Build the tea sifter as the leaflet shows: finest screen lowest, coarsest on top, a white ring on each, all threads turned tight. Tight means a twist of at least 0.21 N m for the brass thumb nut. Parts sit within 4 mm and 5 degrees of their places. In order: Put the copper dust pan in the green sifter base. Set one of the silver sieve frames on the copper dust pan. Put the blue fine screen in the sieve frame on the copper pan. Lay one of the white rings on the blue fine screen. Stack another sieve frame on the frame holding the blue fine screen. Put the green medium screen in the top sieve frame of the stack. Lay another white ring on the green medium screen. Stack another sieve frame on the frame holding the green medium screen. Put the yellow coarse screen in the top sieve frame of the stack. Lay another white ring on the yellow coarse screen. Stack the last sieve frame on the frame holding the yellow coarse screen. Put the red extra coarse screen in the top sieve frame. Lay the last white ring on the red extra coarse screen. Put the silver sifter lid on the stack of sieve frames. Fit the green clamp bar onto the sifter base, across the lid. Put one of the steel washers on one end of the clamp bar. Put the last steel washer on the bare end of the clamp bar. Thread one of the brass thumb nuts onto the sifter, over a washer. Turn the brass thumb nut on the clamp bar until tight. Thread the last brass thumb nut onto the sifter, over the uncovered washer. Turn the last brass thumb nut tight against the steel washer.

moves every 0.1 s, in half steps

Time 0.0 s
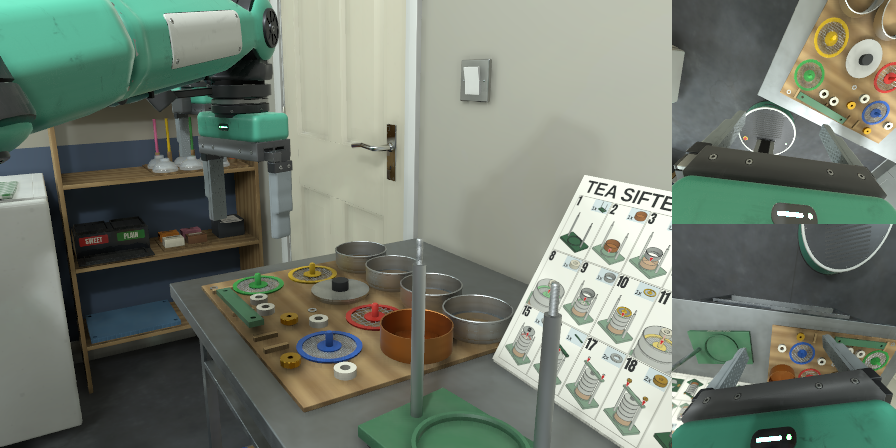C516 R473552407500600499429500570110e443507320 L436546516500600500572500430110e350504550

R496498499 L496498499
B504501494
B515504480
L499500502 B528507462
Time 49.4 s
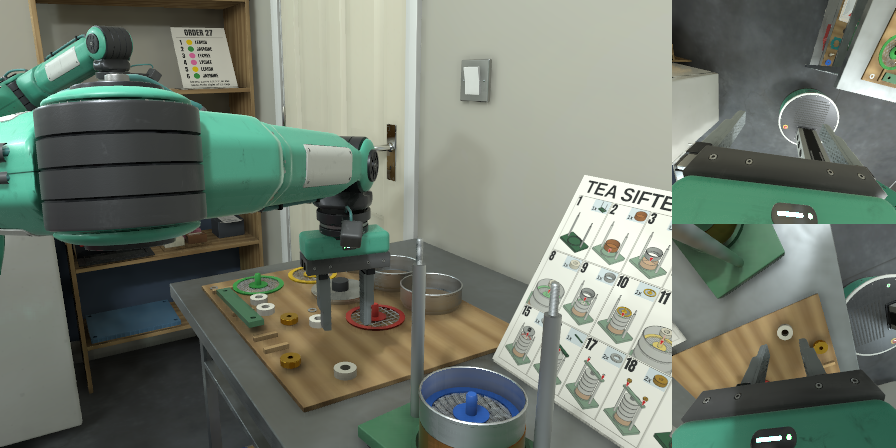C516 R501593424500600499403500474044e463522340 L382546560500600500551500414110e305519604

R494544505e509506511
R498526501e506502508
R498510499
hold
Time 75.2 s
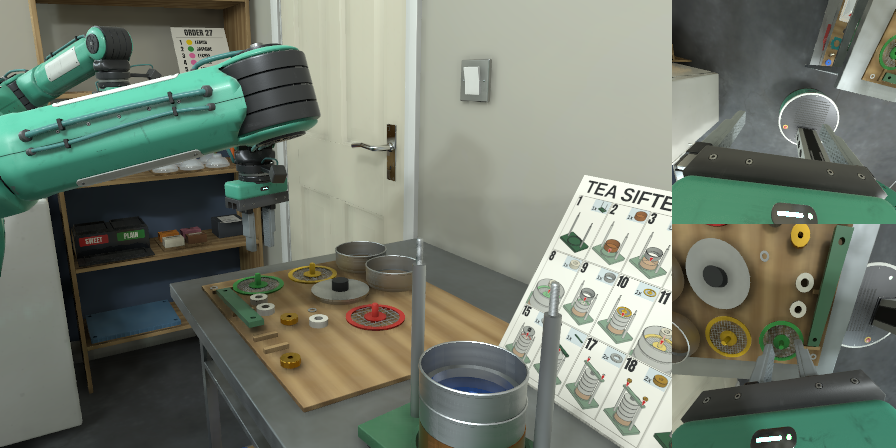C516 R462589505500600500427500431030e480514416 L381546560500600500551500414110e305519604

R476544547500492500500
R489538524
R496528507
R498516499
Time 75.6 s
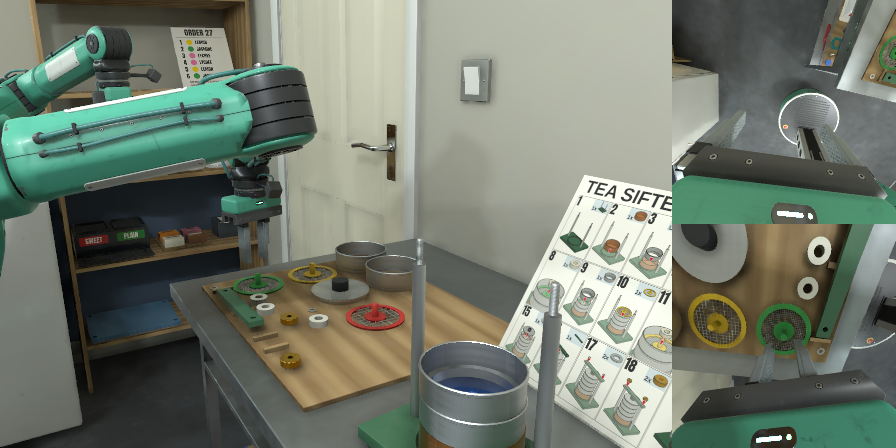C516 R458598512500600499430499429030e479519424 L381546560500600500551500414110e305519604

hold
hold
hold
R501498496
hold
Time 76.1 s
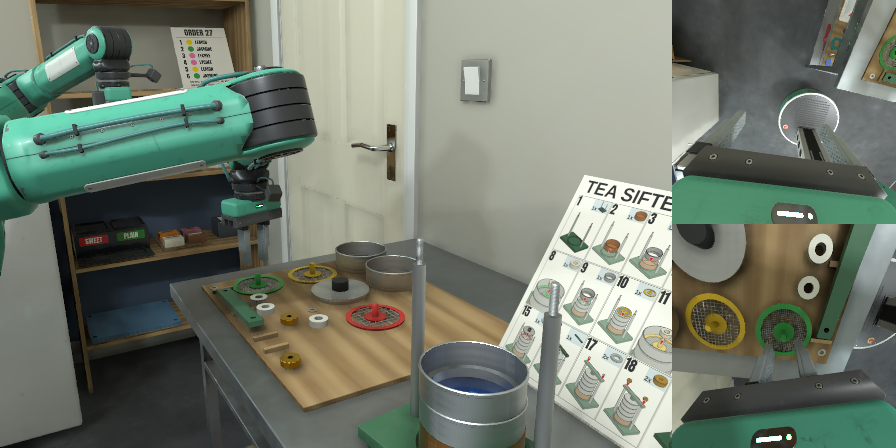C516 R459599512500600499430499429030e479519424 L381546560500600500551500414110e305519604

R502498494
R502500492
hold
hold
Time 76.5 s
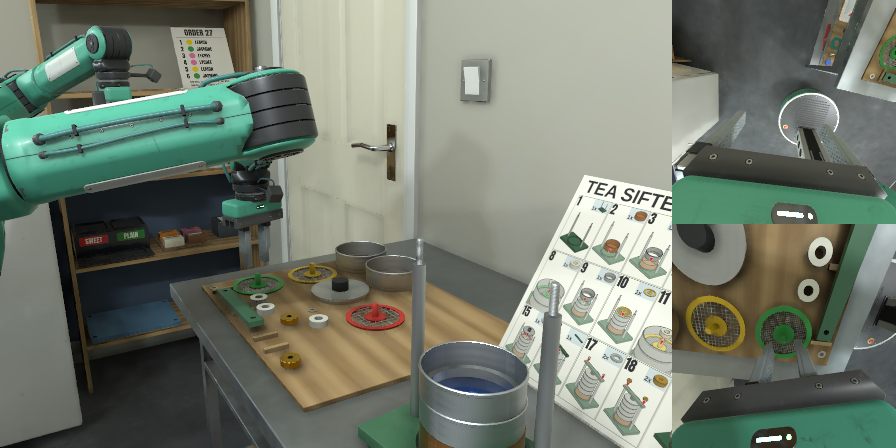C516 R459599511500600499430499429030e479520424 L381546560500600500551500414110e305519604

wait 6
R498498499
hold
hold
R499498498
hold
hold
hold
hold
hold
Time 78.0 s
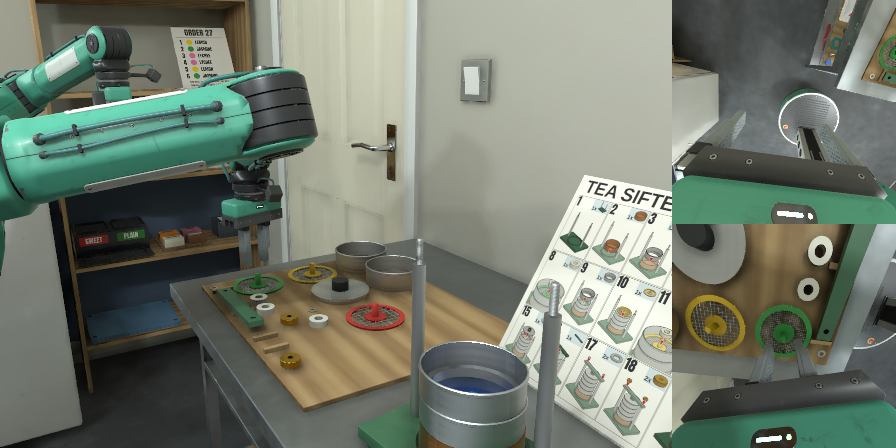C516 R459599511500600499430499429030e479520424 L381546560500600500551500414110e305519604

R501514496
R502530494
R502536494
R501530496
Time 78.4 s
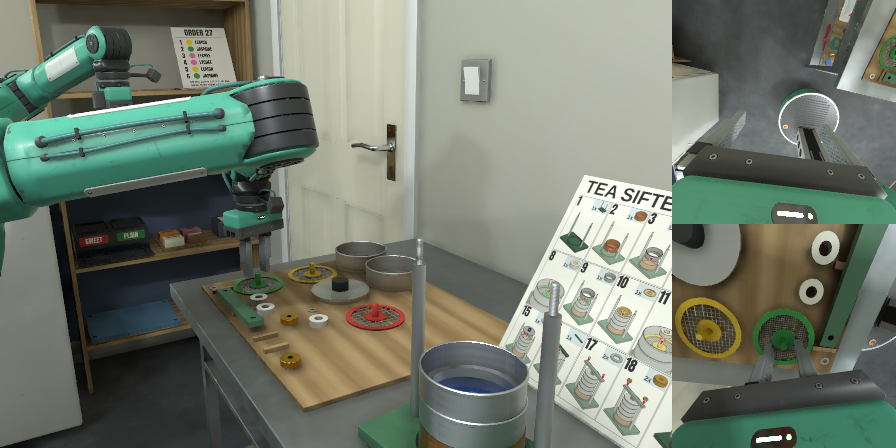C516 R459605511500600499430499429030e479522424 L381546560500600500551500414110e305519604

R501526496
R499520498
R499512498
hold
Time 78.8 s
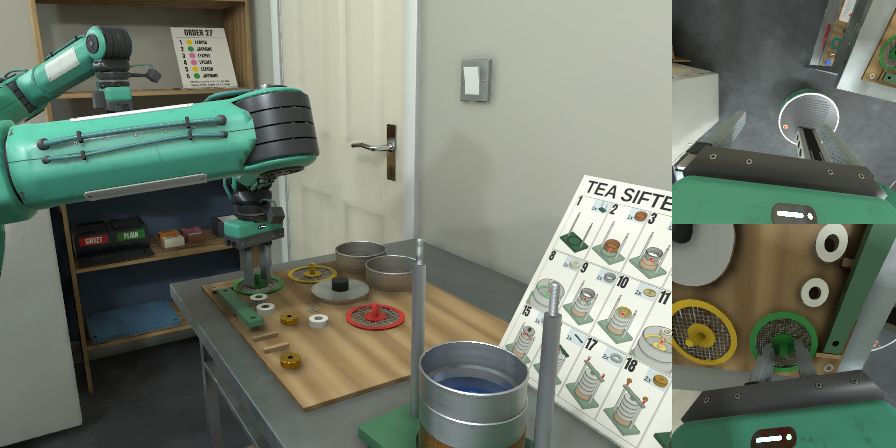C516 R459609511500600499430499429030e479525425 L381546560500600500551500414110e305519604

hold
R499498498502500499470
hold
hold
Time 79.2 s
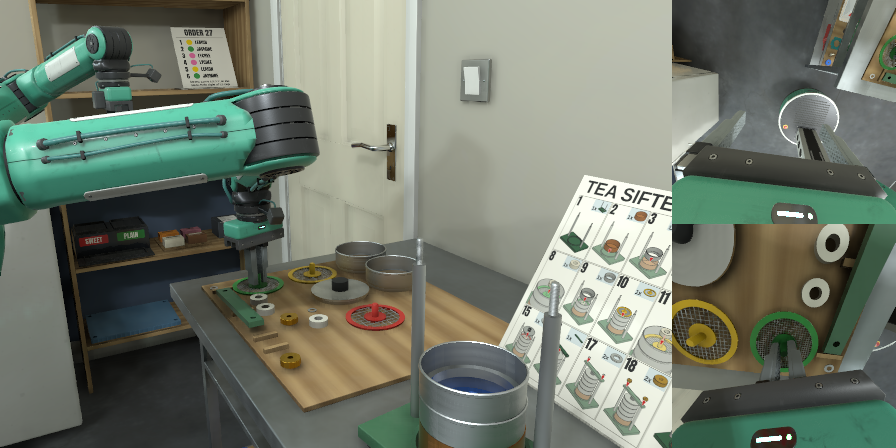C516 R459609511500600500430501429010e480525424 L381546560500600500551500414110e305519604

hold
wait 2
R501476498
R501450498
R501420496
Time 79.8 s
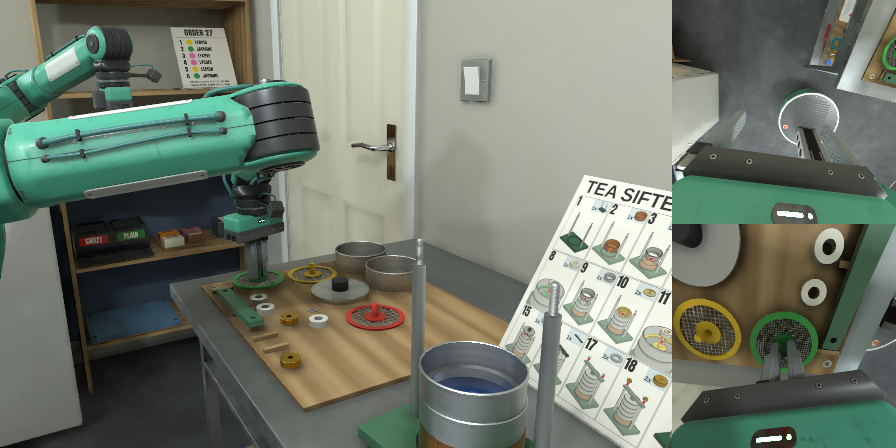C516 R459604511500600500430501429010e479522424 L381546560500600500551500414110e305519604

R503402488
R521402473500504500500
R539416453499508502500e502454444
R557438436499510502500e505468428
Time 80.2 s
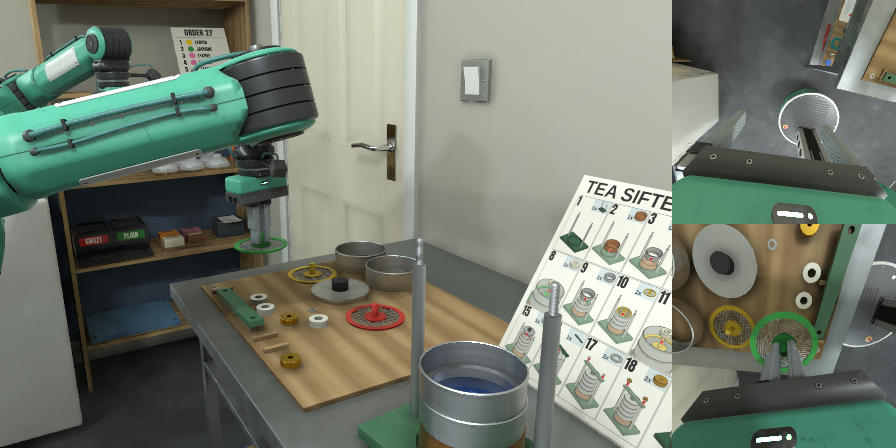C516 R464585506500600500428500431010e479512415 L381546560500600500551500414110e305519604

R566452426500510500500
R568460420500512500500
R568460420498512499500
R569462422498512499500
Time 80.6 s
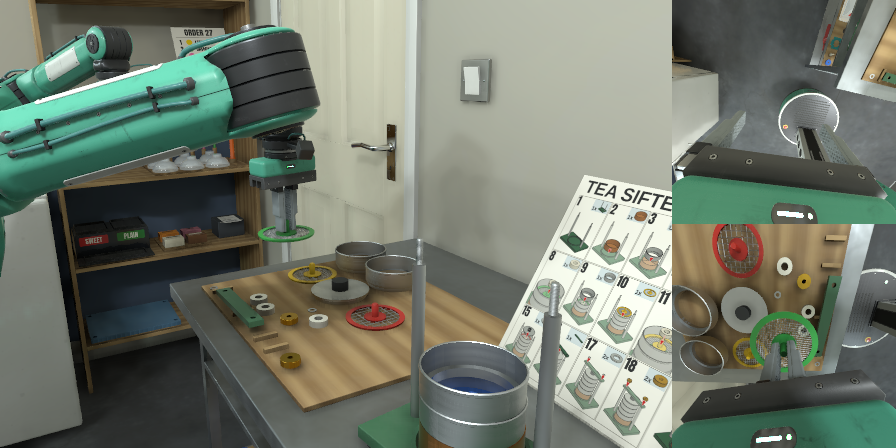C516 R478576489500600500422500437010e480509397 L381546560500600500551500414110e305519604

R569462422500512500500
R569462422500512500500
R570460421500512500500
R567460422500512500500e488492442
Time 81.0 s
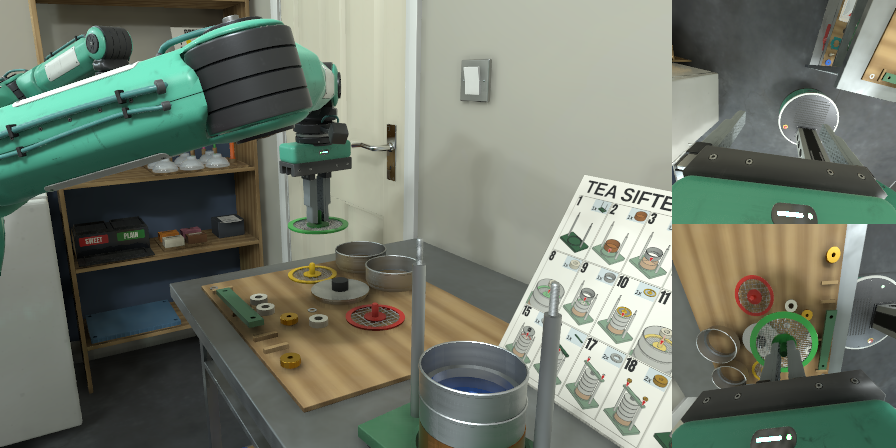C516 R493568473500600500417500444010e478509381 L381546560500600500551500414110e305519604

R567460422501512498500
R567460422499512498500
R569460422498512499500
R569460422500512500500
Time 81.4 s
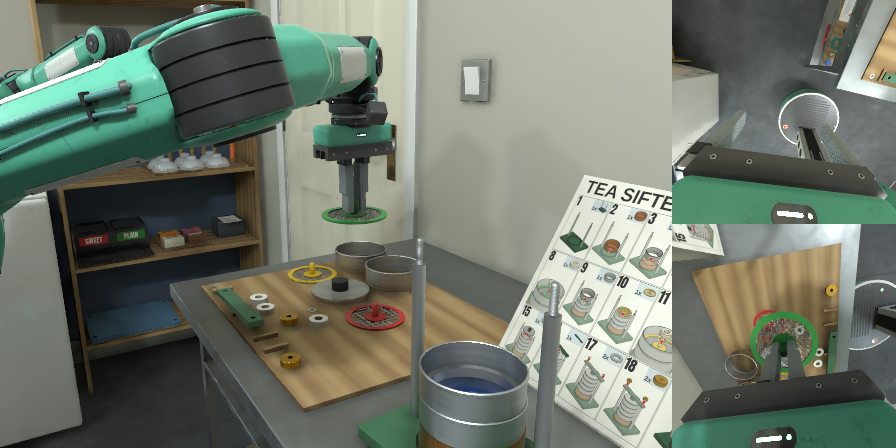C516 R508559457500600500412500452010e475508369 L381546560500600500551500414110e305519604

R567462424500512500500
R567462422498512499500
R567460424499512498500e491494481
R565462421501512498500e489492480
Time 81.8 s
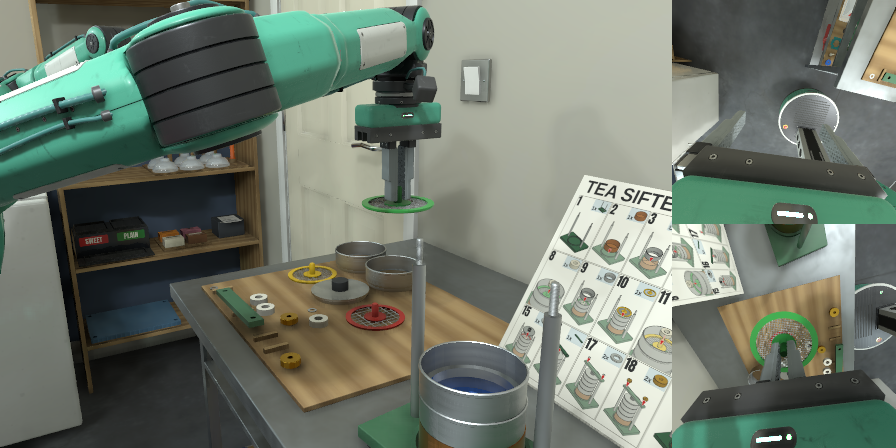C516 R522551440500600500408500460010e472508362 L382546560500600500551500414110e305519604

R559464415500512500500e488494478
R547470405500512500500
R534478400498512499500
R519486393498514499500
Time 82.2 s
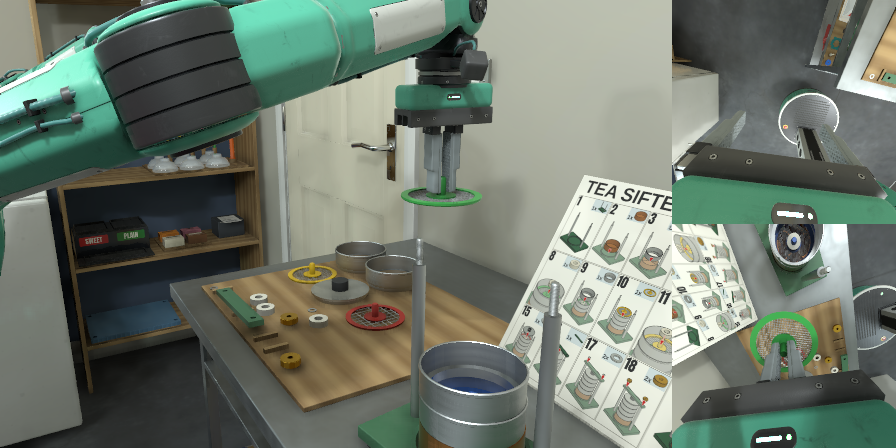C516 R533546421500600500405500468010e469508355 L382546560500600500551500414110e305519604

R505492391500512500500
R497496391501512498500
R496498388500512500500
R495504392500512500500
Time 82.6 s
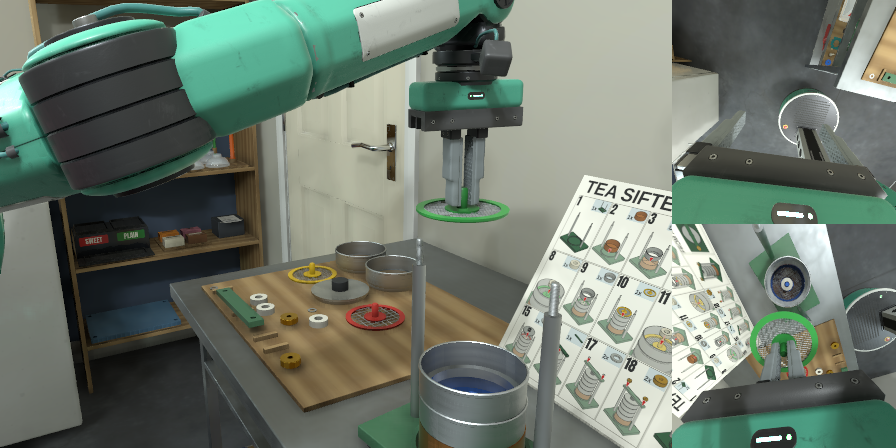C516 R534545397500600501403500477010e462513342 L381546560500600500551500414110e305519604

R495516396498512499500e469520451
R495546417498510499500
R496576444
R498596470500502500500
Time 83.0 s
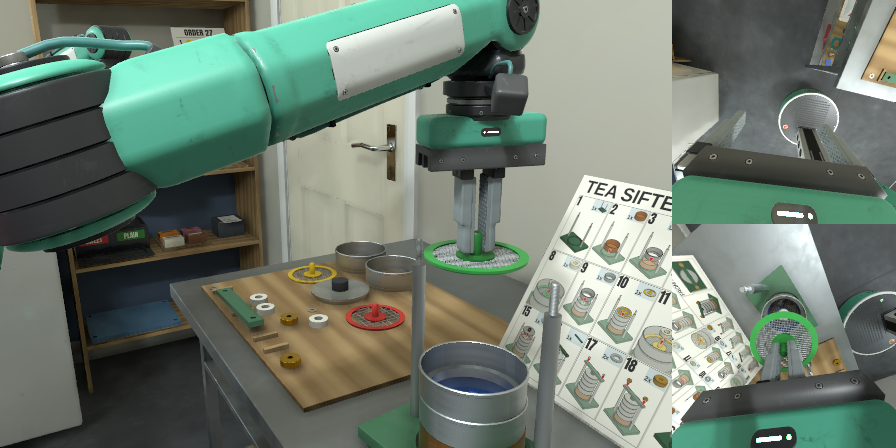C516 R533554380500600500401500483010e456519332 L381546560500600500551500414110e305519604

R500598492
R498586501
R498568501
R498550499
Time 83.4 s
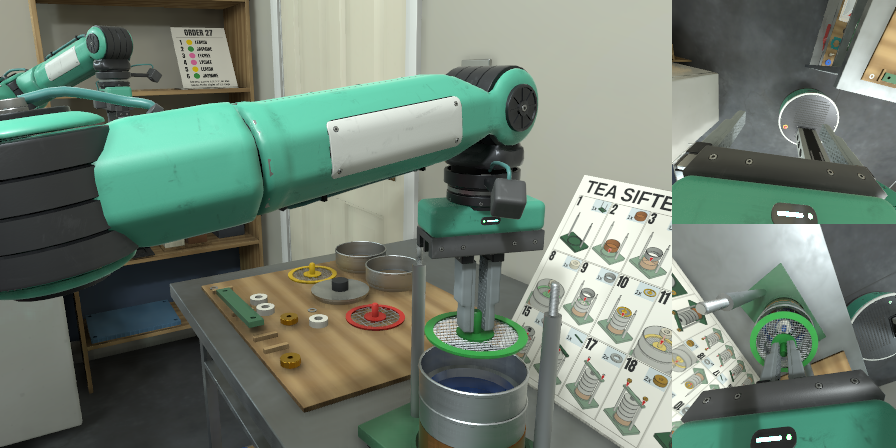C516 R533573378500600500401500484010e454525329 L382546560500600500551500414110e305519604

R498534499
R498516501
R498502501
hold
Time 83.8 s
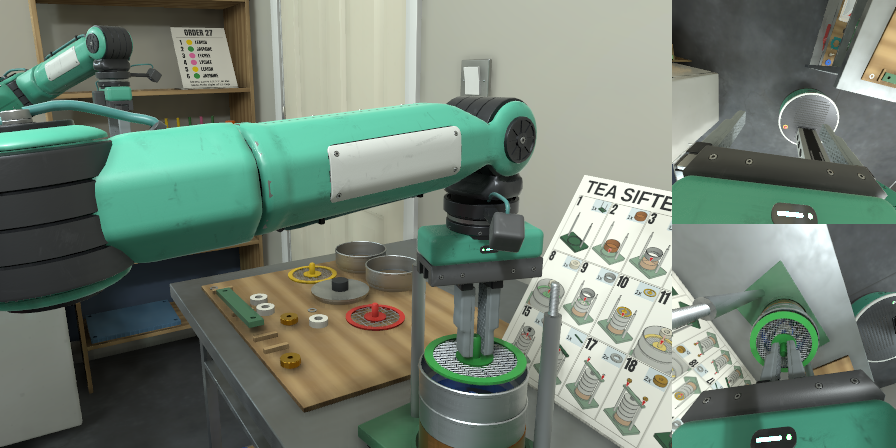C516 R533578378500600500401500484010e454526329 L382546560500600500551500414110e305519604

hold
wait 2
R498496501
R497496503
hold
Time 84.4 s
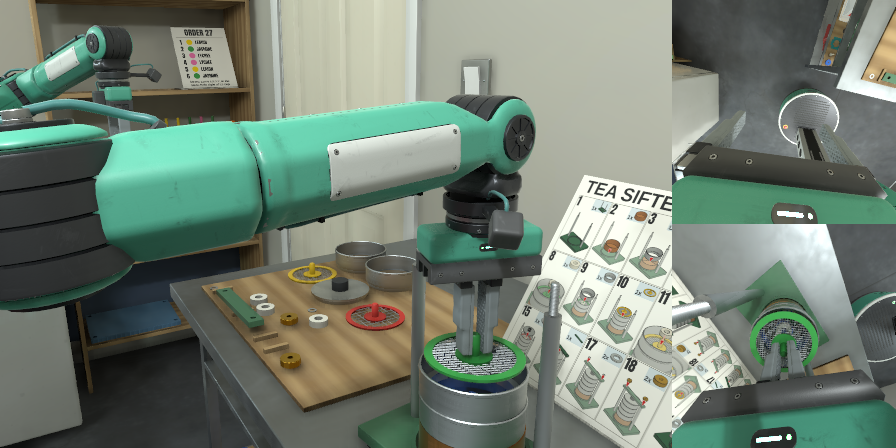C516 R533578379500600500401500484010e454526329 L382546560500600500551500414110e305519604

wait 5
R498500501
R498504501
R498508499
R496510499
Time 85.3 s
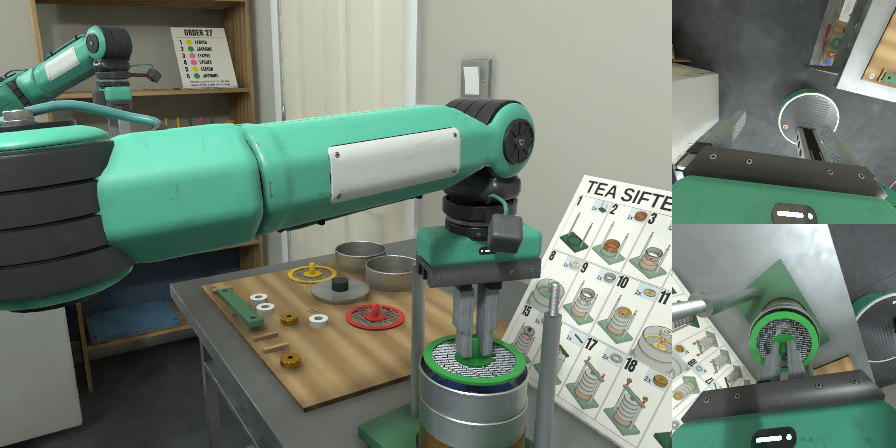C516 R533579379500600500401500484010e454526329 L382546560500600500551500414110e305519604

R496510499
R498510501
R498508501
R498508499
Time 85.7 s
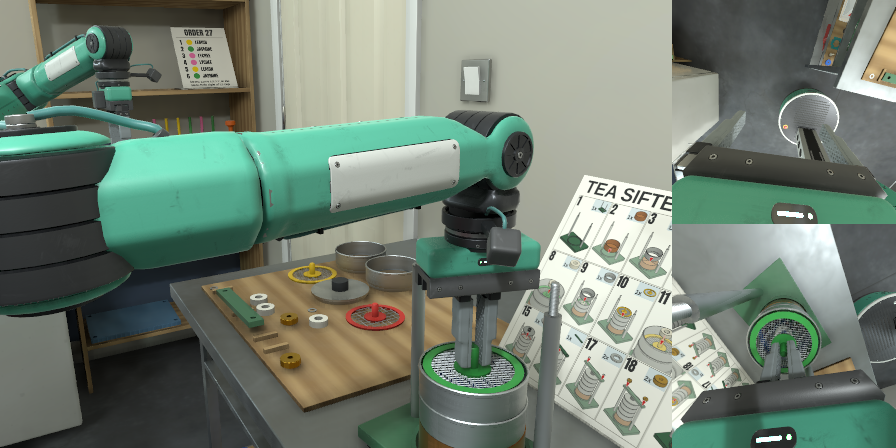C516 R533582379500600500401500484010e454527329 L382546560500600500551500414110e305519604

R498508499e501494502
R498510499
R498508501
R498508501
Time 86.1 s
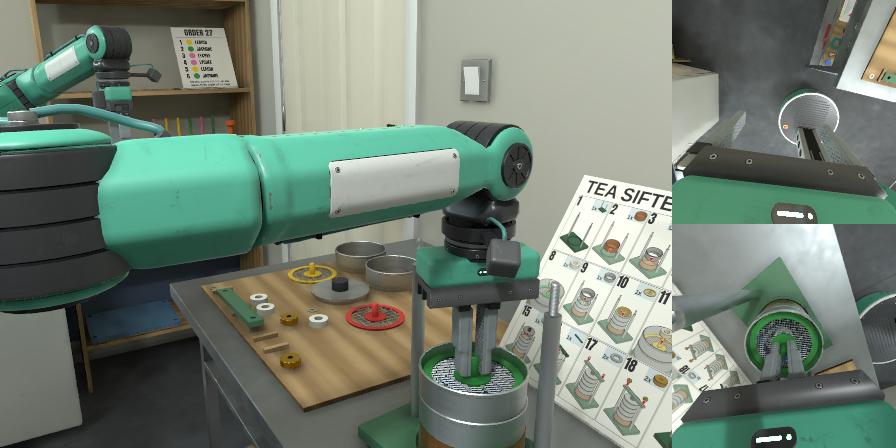C516 R533584379500600500401500484010e454526329 L382546560500600500551500414110e305519604

R498508499
R498510499
R498510499
R498508499
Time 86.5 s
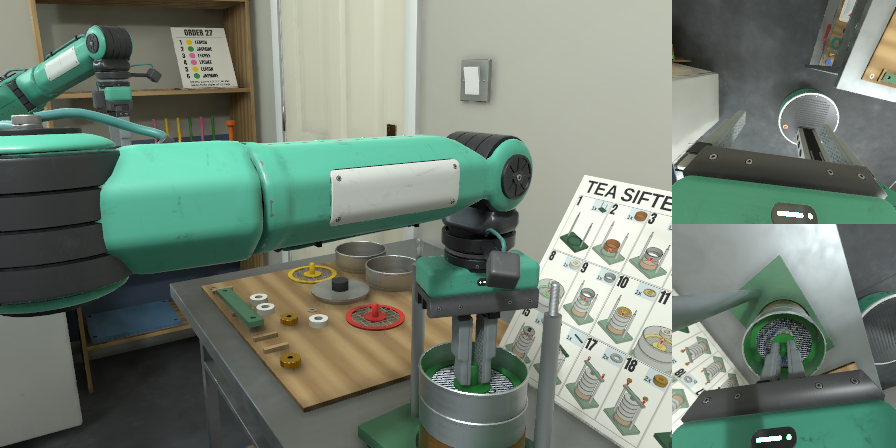C516 R533587379500600500401500484010e454527329 L382546560500600500551500414110e305519604

R498504499
hold
hold
R498500501500500500512
hold
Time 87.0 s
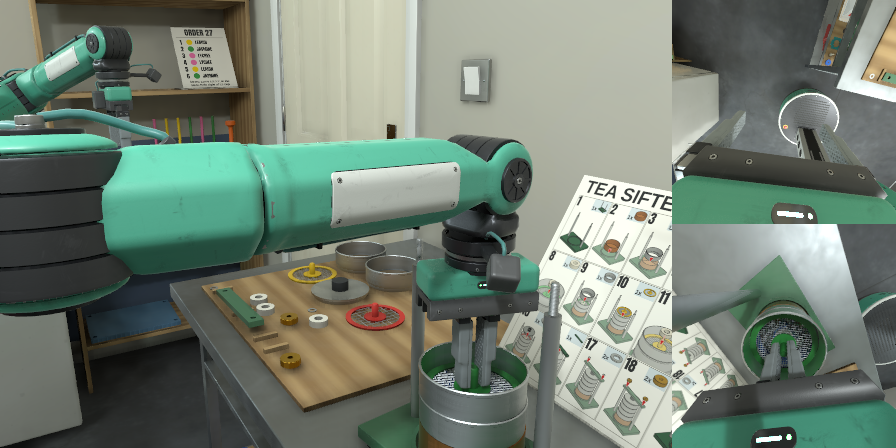C516 R533587379500600500401500484014e455527329 L382546560500600500551500414110e305519604

R498500499
hold
R498490499
R498470501
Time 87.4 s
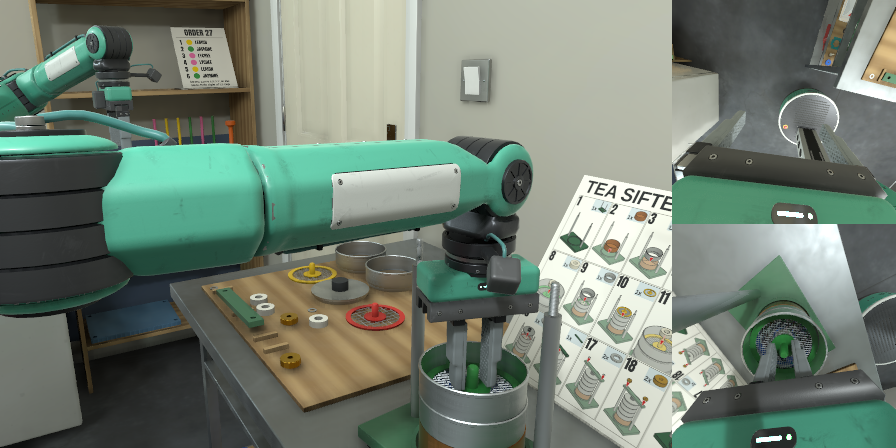C516 R533587379500600500401500484022e454527329 L382546560500600500551500414110e305519604

R498442501
R496414501
R496400499
R496392499
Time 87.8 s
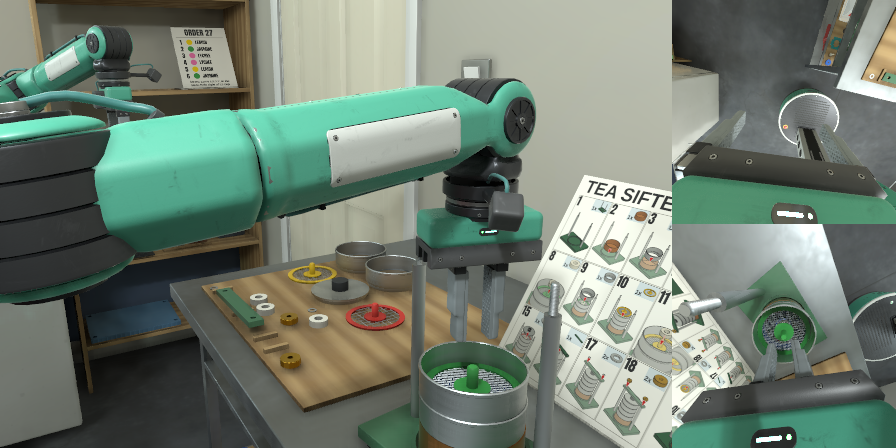C516 R533572379500600500401500484022e454524329 L382546560500600500551500414110e305519604

R494390505e508466515
R489394516
R480408534500498500522
R467440561500492500500
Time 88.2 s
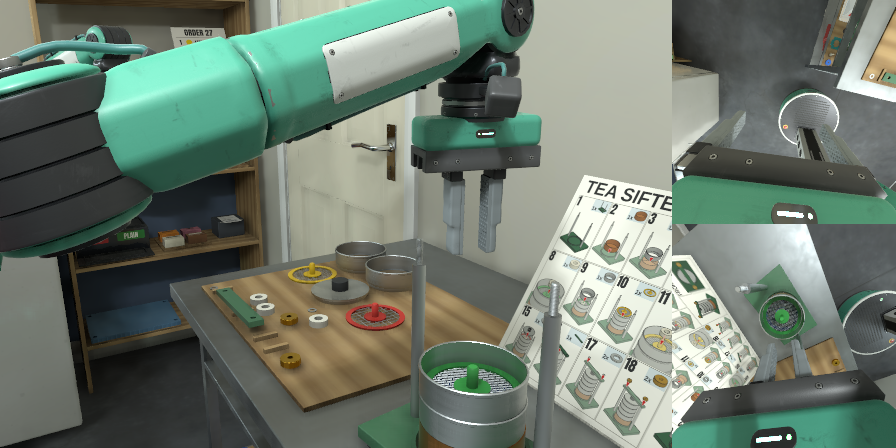C516 R531550382500600500401500483026e456518332 L382546560500600500551500414110e305519604

R456468585500486500500
R449490595500484500500
R449502595500484500500e517482526
R449514595500486500500e520482531
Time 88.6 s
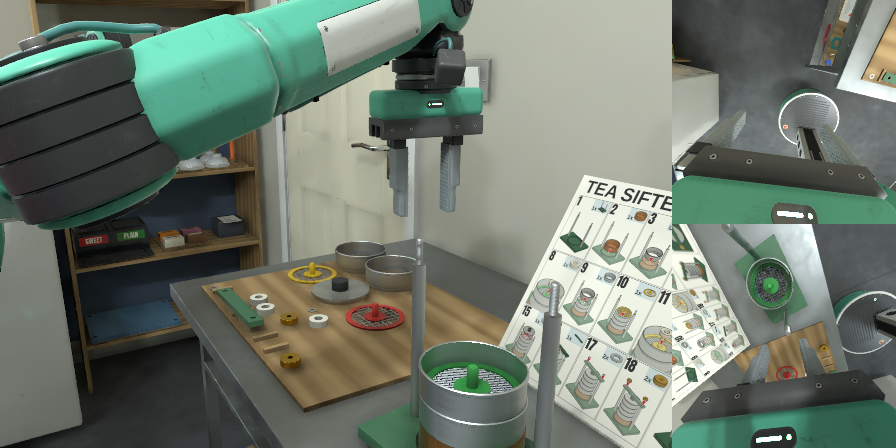C516 R522547401500600500404500473044e459515336 L382546560500600500551500414110e305519604

R451524594500486500500e520486531
R453538588500486500500
R456548585500486500500
R460558580502486501500
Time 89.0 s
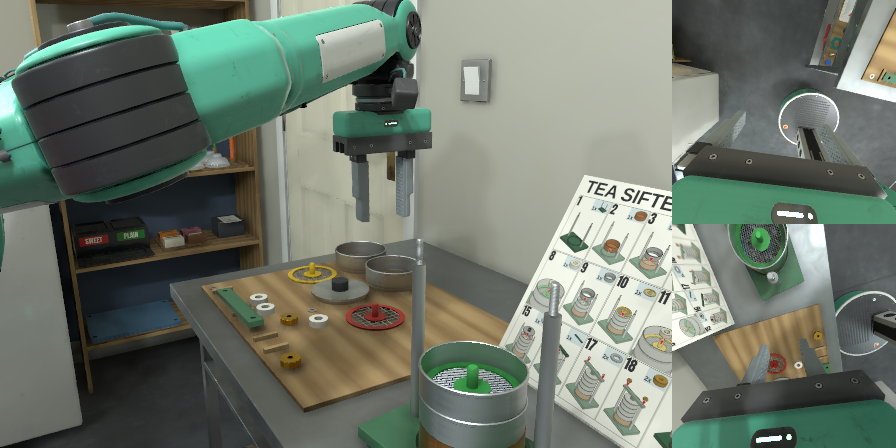C516 R512554420501600499407500463044e463513343 L382546560500600500551500414110e305519604

R460564578502486501500
R459564575502486501500
R458564577500486500500e527500548
R460564578500486500500e529496557
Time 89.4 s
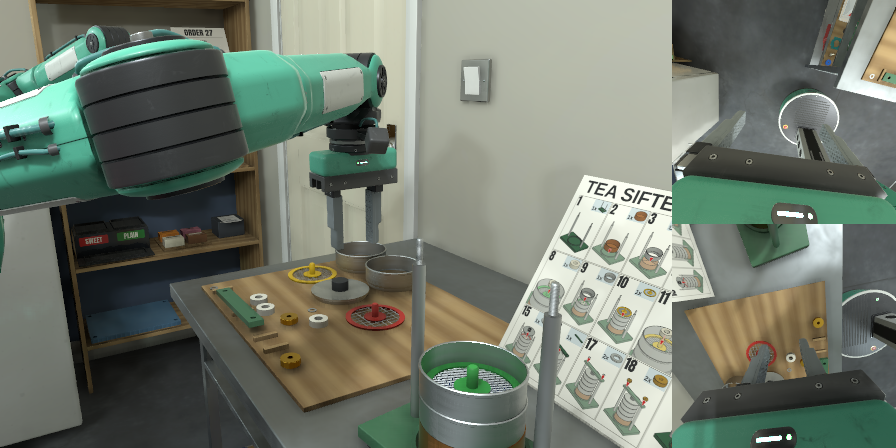C516 R504569437500600500411500454044e469514351 L382546560500600500551500414110e305519604

R461562576500486500500
R461562574502486501500
R459562575502486501500
R461560574502486501500
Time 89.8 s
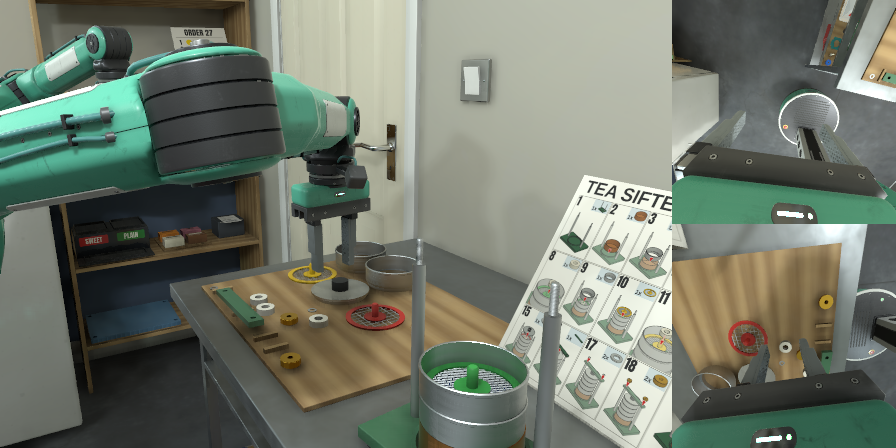C516 R496582454500600500417500445044e475516364 L382546560500600500551500414110e305519604

R465560567500488500500
R475558549500490500500
R483552530
R490538512502498499500
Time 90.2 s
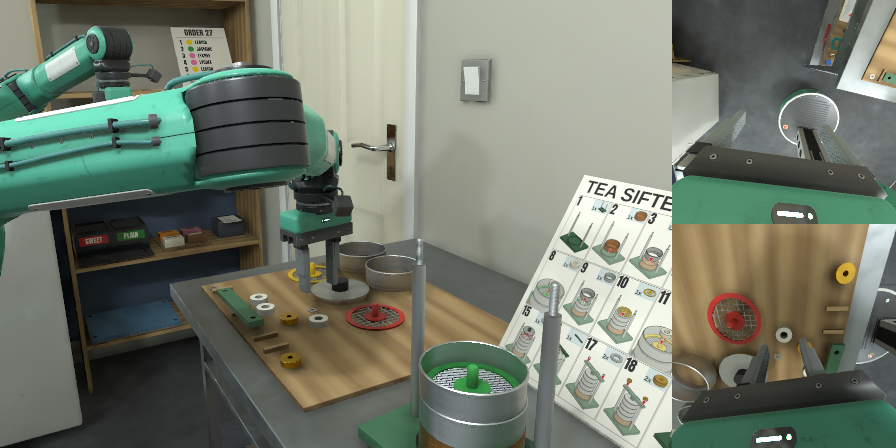C516 R490595465500600499421499439044e479520375 L381546560500600500551500414110e305519604

R495524503
R499512498
hold
hold
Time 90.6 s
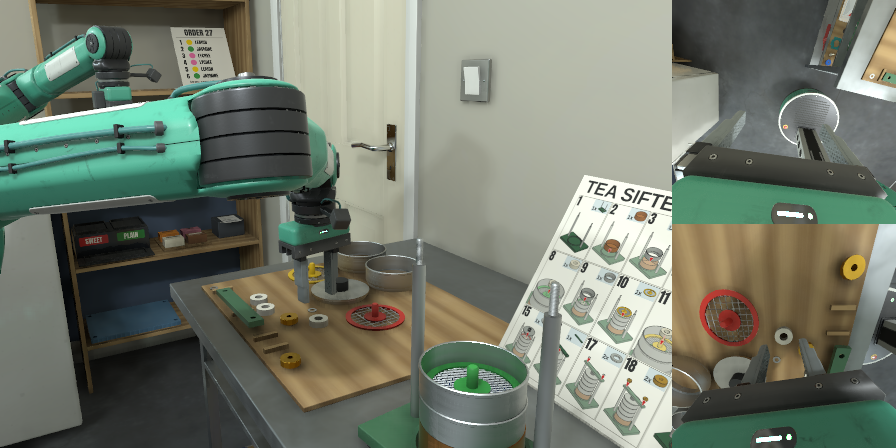C516 R490599465500600500421500439044e480522375 L381546560500600500551500414110e305519604

hold
hold
hold
hold
R501498498
hold
R499498498
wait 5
R498518499e502502507
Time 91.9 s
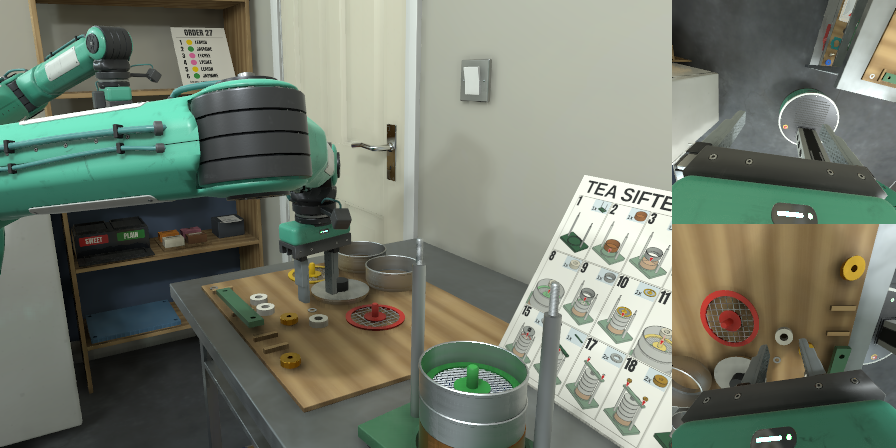C516 R490598465500600500421500439044e480522375 L381546560500600500551500414110e305519604

R498538499
R500544500
R500538500
R498532499
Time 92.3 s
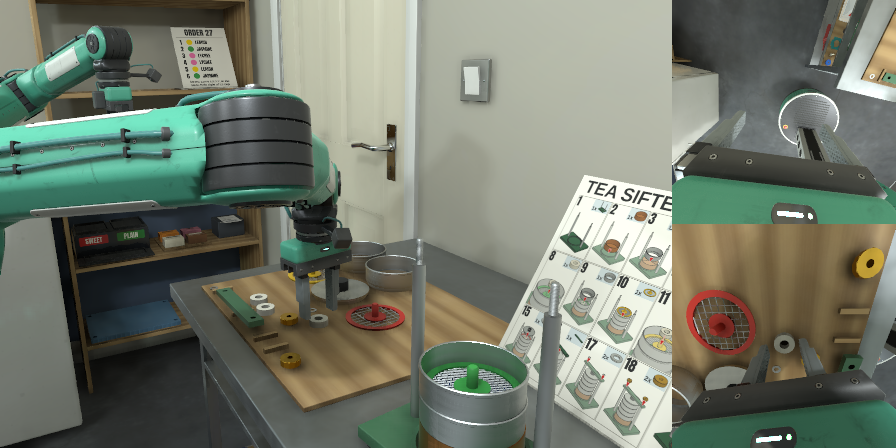C516 R490607465500600500421500439044e480524377 L382546560500600500551500414110e305519604

R498524499500500500500
R498514499
hold
hold
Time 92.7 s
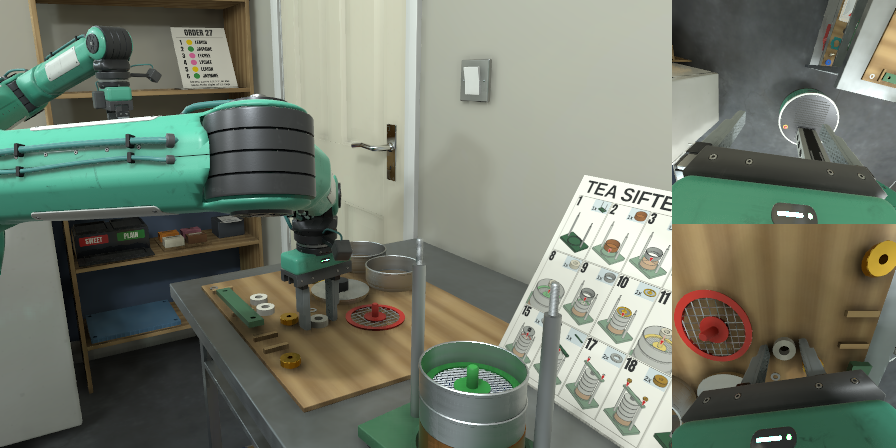C516 R490610465500600500421500439044e481526378 L381546560500600500551500414110e305519604

R499498498500500500460
R499498498500500500460
R499498498500500500460
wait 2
R498498499500500500460
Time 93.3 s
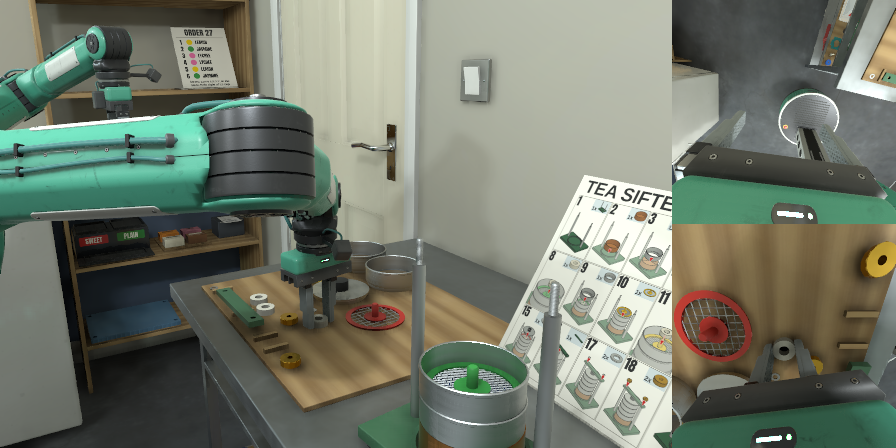C516 R490610465500600500421500439030e481526378 L381546560500600500551500414110e305519604

R500498500500500500490
R500498500500500500490
R498498499500500500490
hold
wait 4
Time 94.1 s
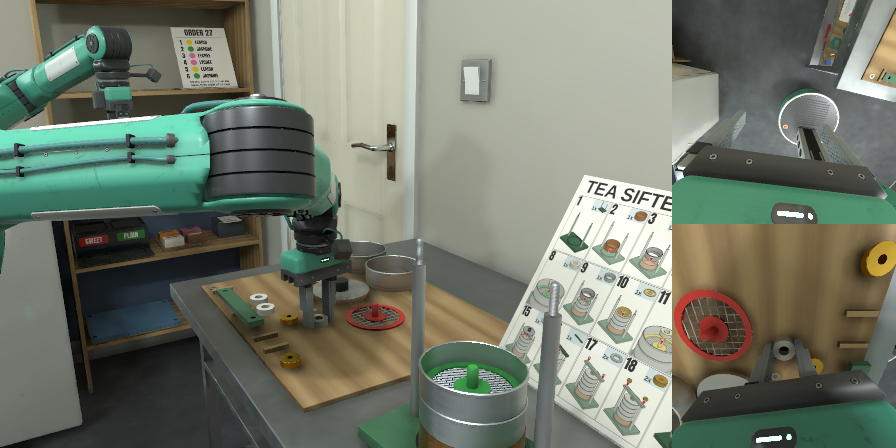C516 R490610466500600500421500439030e481526378 L381546560500600500551500414110e305519604

R499476498
R499450498
R499420496
R501402490e490456485
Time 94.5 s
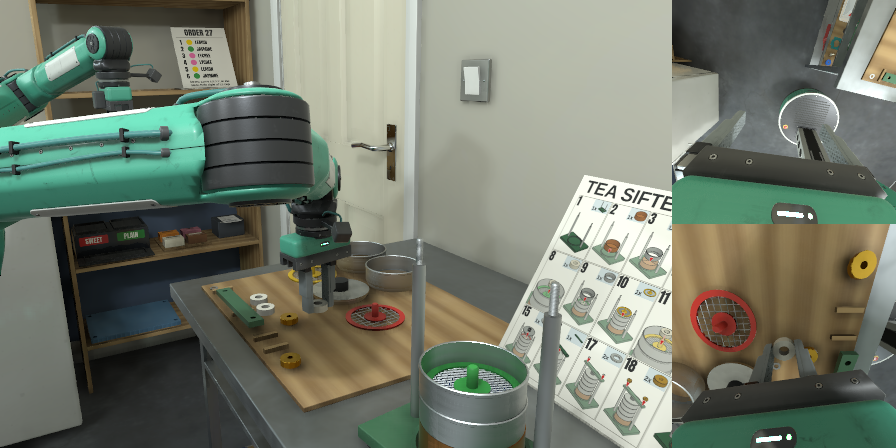C516 R490601465500600500421500439030e480522376 L381546560500600500551500414110e305519604

R510398472500504500500e485456466
R521406450500508500500e481466453
R533422431500512500500
R539432420500514500500
